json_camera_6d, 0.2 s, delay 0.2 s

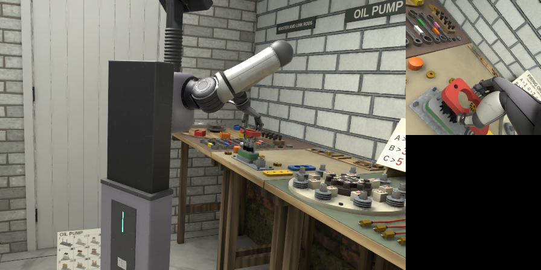R 206 -20 1530, -8 98 21, 93 -1 38, 46, tips 12 10 105, 18 69 106, 3 69 105, -11 69 102. Base. Camera 1203, 6 -99 -16
{"arm": {"position": [0.206, -0.020, 1.530], "rotation": [-0.369, -0.220, 0.903, 0.927, -0.008, 0.376], "gripper": 0.046, "thumb": [0.012, 0.010, 0.105], "index": [0.018, 0.069, 0.106], "middle": [0.003, 0.069, 0.105], "ring": [-0.011, 0.069, 0.102]}, "base": [0.000, 0.000, 0.000]}

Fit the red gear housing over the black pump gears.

{"arm": {"position": [0.204, 0.002, 1.533], "rotation": [-0.386, -0.224, 0.895, 0.919, -0.012, 0.394], "gripper": 0.031, "thumb": [0.012, 0.037, 0.099], "index": [0.017, 0.054, 0.104], "middle": [0.003, 0.059, 0.104], "ring": [-0.010, 0.067, 0.102]}, "base": [0.000, 0.000, 0.000]}
